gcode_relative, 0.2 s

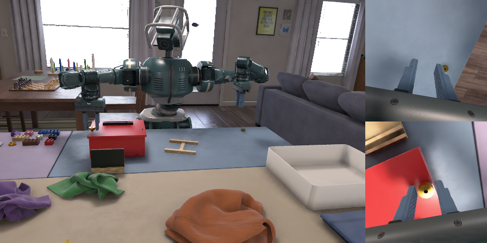R 457 -377 123, -1 0 -100, -14 -99 0, 33. L 310 331 180, 1 0 -100, -100 -1 -1, 30. Base. Camera 1605 -227 507, -93 19 -30, 19 98 4

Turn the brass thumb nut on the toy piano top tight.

T1 G91 G1 X0.0 Y0.0 Z0.0 A0.0 B0.0 C25.4 S33.3
